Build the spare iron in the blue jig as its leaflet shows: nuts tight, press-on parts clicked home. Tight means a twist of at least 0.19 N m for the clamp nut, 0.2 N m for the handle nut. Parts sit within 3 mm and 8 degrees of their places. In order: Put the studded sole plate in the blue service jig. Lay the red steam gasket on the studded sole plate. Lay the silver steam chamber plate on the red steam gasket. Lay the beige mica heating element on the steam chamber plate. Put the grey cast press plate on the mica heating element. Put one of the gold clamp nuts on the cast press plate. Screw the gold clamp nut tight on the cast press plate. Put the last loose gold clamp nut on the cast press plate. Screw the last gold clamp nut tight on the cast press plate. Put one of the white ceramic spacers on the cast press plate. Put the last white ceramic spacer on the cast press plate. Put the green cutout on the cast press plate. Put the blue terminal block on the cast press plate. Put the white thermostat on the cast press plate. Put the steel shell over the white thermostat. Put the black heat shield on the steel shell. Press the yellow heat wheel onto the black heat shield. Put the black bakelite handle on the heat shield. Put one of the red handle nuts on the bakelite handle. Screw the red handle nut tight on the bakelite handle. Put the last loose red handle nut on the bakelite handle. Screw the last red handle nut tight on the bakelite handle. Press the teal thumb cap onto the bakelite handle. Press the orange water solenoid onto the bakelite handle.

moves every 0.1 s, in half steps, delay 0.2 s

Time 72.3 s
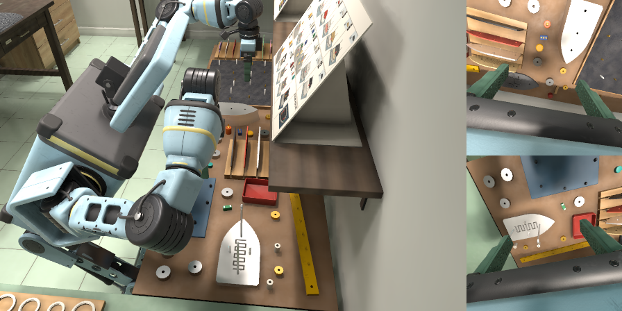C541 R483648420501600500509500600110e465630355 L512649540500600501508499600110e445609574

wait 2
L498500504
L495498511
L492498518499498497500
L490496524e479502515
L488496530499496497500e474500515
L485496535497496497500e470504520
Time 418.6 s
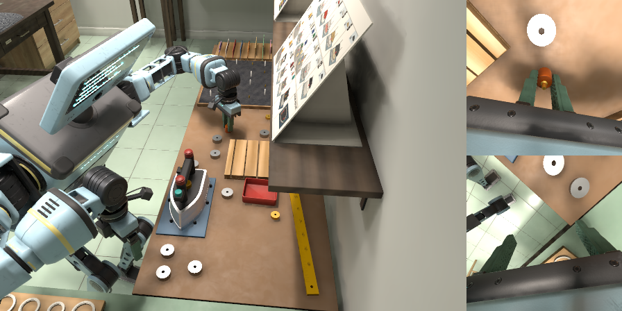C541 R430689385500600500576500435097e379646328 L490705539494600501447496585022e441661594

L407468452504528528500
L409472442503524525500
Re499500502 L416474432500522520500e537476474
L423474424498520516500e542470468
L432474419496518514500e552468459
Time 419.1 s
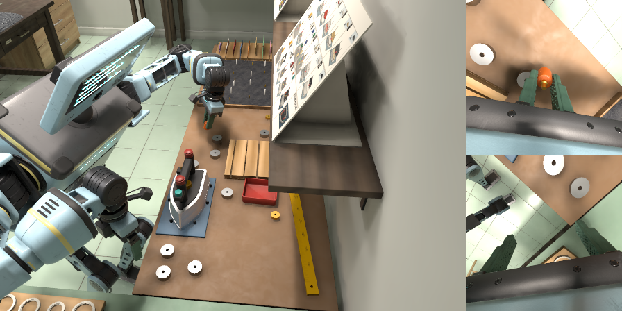C541 R430689385500600500576500435097e379646328 L469698526476597507469486594022e449657590

L440474414495518511500e558460444
L450472407494518508500e563454431
L458470402493518506500
L466470399492520503500
L476472397491520501500
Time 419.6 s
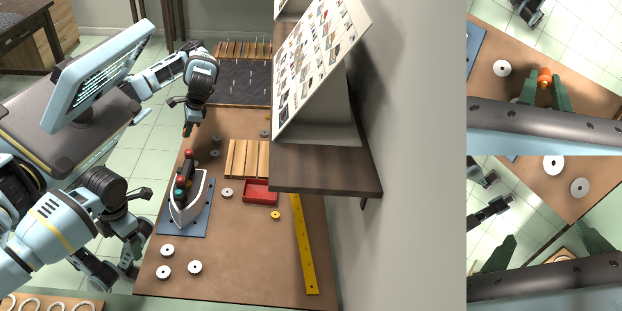C541 R430689385500600500576500435097e379647328 L453689499469595508489488599022e465646573

L488472395491522496500
L498472395489524491500e538460399
L510478394485528485500e526460401
L521488398484534476500
L527510425483540467500
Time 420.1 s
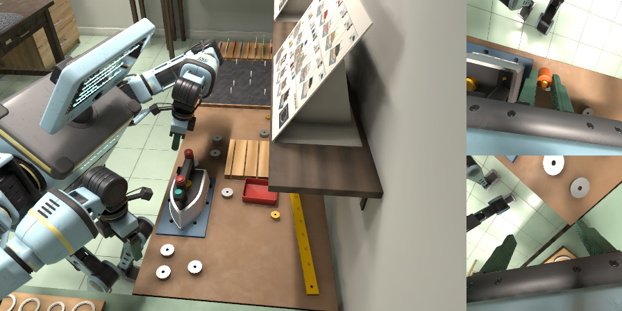C541 R430690385500600500576500435097e379647328 L452683474477597506509496599022e477635546

L527530451482540464500
L518524477489524476500
L505508493495508491500
hold
L500500500500500500500
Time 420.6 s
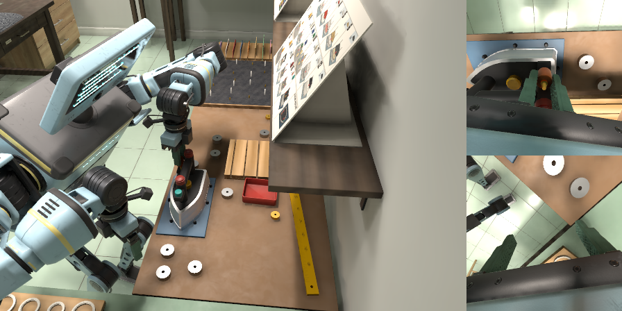C541 R430689385500600500576500435097e379647328 L457686462499600498535502594022e479634536

L502502501
L502510501
L500518500
L500522500
L500520500
L500518500
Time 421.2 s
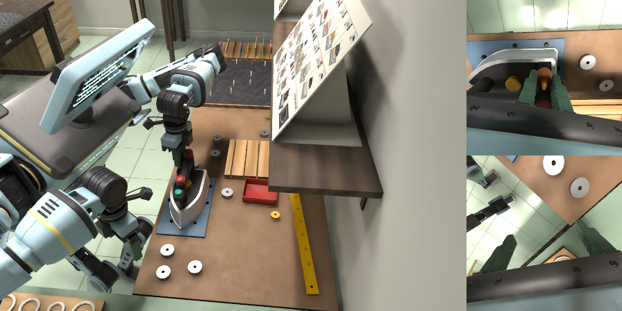C541 R430689385500600500576500435097e379647328 L457689462499600498535502594022e479635536

L500516500
hold
hold
L500504500
L500498500
hold
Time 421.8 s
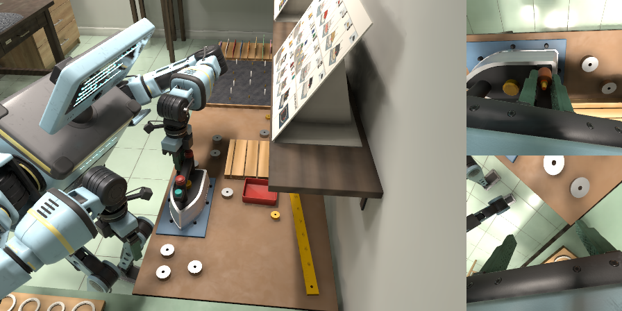C541 R429689385500600500576500435097e379647328 L457691462500600498535502594022e480636536

hold
L500498500500500500514
L500496500500500500509
hold
hold
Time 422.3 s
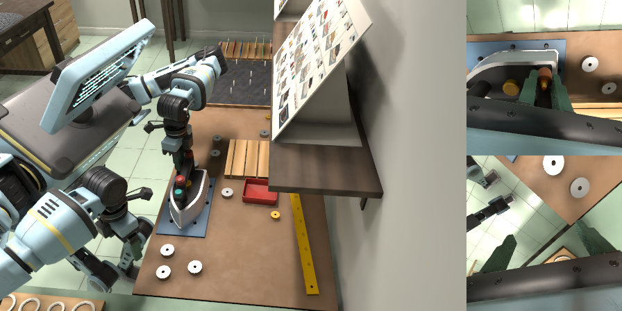C541 R430689385500600500576500435097e379647328 L457691462500600498535502594036e480636536

hold
hold
L500472500e492480499
L498446504501498503500e488470504
L488446523501486518500e488484530
L481462546501472533539
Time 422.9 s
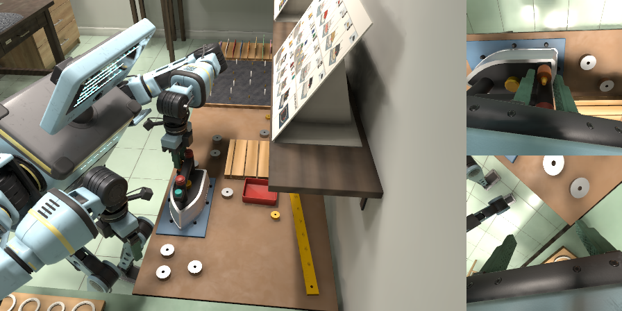C541 R430689385500600500576500435097e379647328 L457685462499600499534502594031e478633537

L490476572501466533500
L503486590503466523500
L525494595506470511500
L543500589508472501500
L558510583508474492500
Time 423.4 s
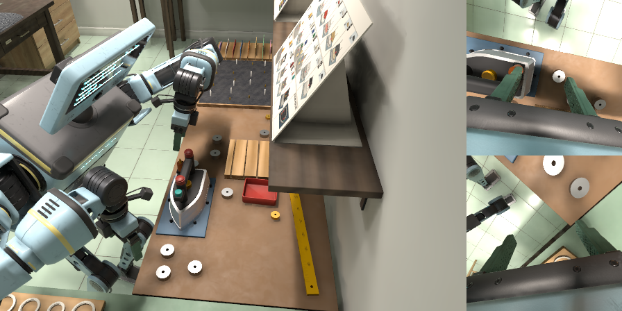C541 R430689385500600500576500435097e379647328 L457678481477597497505505600070e472638559

L570518577508476486500e463524563
L575526570508478482500e465520553
L578534563507480479500
L579540559505480478500
L575542555505482478500
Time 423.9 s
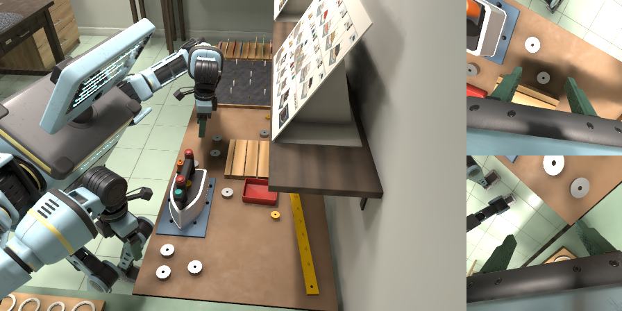C541 R430689385500600500576500435097e379647328 L475684502490599498483500599070e463646576

L546528535504490486500
hold
hold
L501500498501500498500
hold
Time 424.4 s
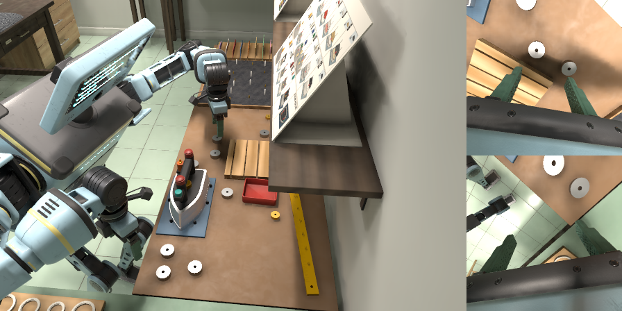C541 R430689385500600500576500435097e379647328 L485690510499600500475500597070e459650580

hold
hold
hold
hold
hold
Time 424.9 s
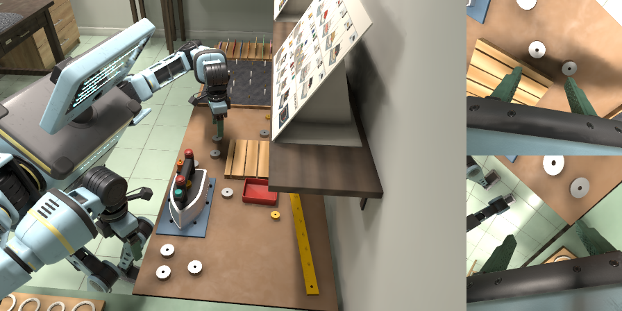C541 R430689385500600500576500435097e379647328 L485690509500600500475500597070e459650580

hold
hold
hold
hold
hold
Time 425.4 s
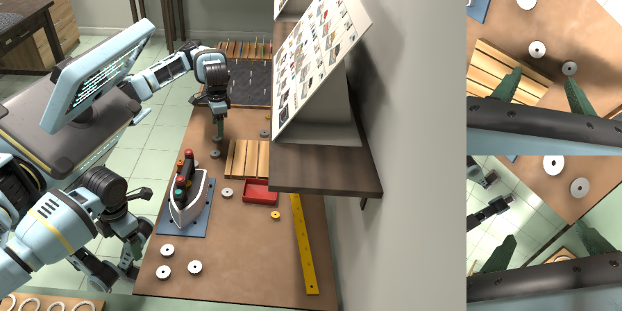C541 R430689385500600500576500435097e379647328 L485690509500600500475500597070e459650580

done
